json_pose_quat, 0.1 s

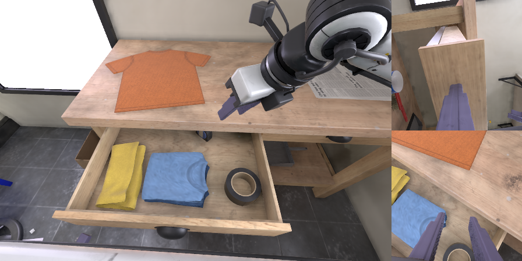R 438 -71 296, 38 24 -89, 45 -89 -5, 44. L 172 315 44, 97 -25 2, -2 1 100, 0. Base. Head 3 52. Camera 145 4 588, 62 3 -79, 5 -100 0
{"right": {"position": [0.438, -0.071, 0.296], "rotation": [0.076, -0.948, -0.219, -0.216], "gripper": 0.044}, "left": {"position": [0.172, 0.315, 0.044], "rotation": [0.565, 0.553, 0.430, 0.436], "gripper": 0.000}, "base": [0.000, 0.000, 0.000], "head": [0.053, 0.907]}

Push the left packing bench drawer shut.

{"right": {"position": [0.449, -0.102, 0.300], "rotation": [0.061, -0.958, -0.178, -0.214]}, "left": {"position": [0.174, 0.314, 0.044], "rotation": [0.562, 0.553, 0.432, 0.438]}}
